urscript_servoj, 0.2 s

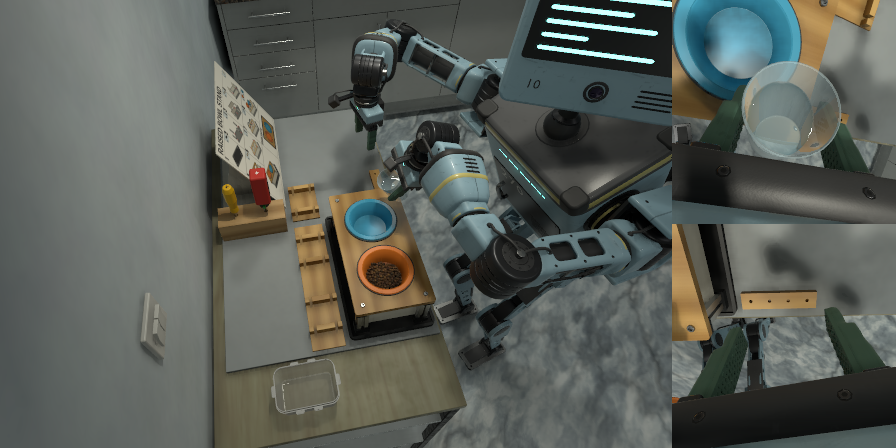R joints 130 67 -81 118 -75 106 -126, 412 -330 1054, -1 0 -100, 0 -100 0, 68. L joints 126 -1 -81 99 79 -83 95, 426 -147 1046, 31 -29 -90, -15 -95 26, 56. Torso joints 402. Base. Camera 810 461 1858, -21 -55 -81, -92 38 -2
servoj([2.2712, 1.1766, -1.4223, 2.0643, -1.3098, 1.8456, -2.2066]) # right
rq_move(96) # right
servoj([2.2032, -0.0129, -1.4171, 1.7314, 1.3807, -1.4546, 1.6576]) # left
rq_move(126) # left
set_torso([0.402])
set_base([0.000, 0.000, 0.0000])

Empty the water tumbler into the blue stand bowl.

servoj([2.1610, -0.0011, -1.3792, 1.6829, 1.4538, -1.4460, 1.6136]) # left
rq_move(149) # left
set_base([0.000, 0.000, 0.0002])
